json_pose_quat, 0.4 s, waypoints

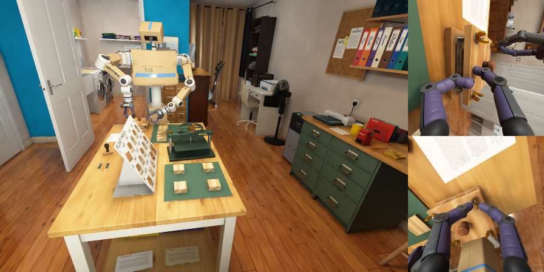R 368 -257 900, 0 0 -100, -64 -77 0, 9, tips 0 -13 146, 0 13 147. L 341 -122 870, 2 -90 -43, 0 -43 90, 0, tips 0 0 146, 0 -11 108. Base. Camera 1986 -213 1464, -85 32 -41, 33 94 5
{"right": {"position": [0.368, -0.257, 0.900], "rotation": [0.001, 0.940, -0.341, -0.001], "gripper": 0.009, "thumb": [0.000, -0.013, 0.146], "index": [0.000, 0.013, 0.147]}, "left": {"position": [0.341, -0.122, 0.870], "rotation": [0.535, 0.845, 0.005, 0.008], "gripper": 0.000, "thumb": [0.000, 0.000, 0.146], "index": [0.000, -0.011, 0.108]}, "base": [0.000, 0.000, 0.000]}

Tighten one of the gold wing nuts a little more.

{"right": {"position": [0.370, -0.257, 0.886], "rotation": [0.001, 0.933, -0.359, -0.001], "gripper": 0.010, "thumb": [0.000, -0.014, 0.146]}, "left": {"position": [0.339, -0.120, 0.859], "rotation": [0.525, 0.851, 0.007, 0.006], "thumb": [0.000, -0.018, 0.136], "index": [0.000, -0.011, 0.109]}}
